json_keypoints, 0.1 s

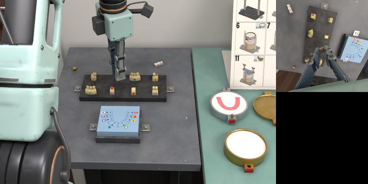R 549 55 84, -1 0 -100, -76 -65 1, 15. Base. Camera -218 -236 701, 73 23 -65, 27 -96 -3
{"arm": {"points": [549.8, 55.1, 203.6, 562.1, 66.5, 83.4, 535.3, 43.6, 83.7]}, "base": [0.0, 0.0, 0.000]}

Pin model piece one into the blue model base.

{"arm": {"points": [521.7, 37.5, 203.5, 528.4, 49.1, 83.4, 513.1, 24.9, 83.6]}, "base": [-0.2, 0.0, 0.000]}
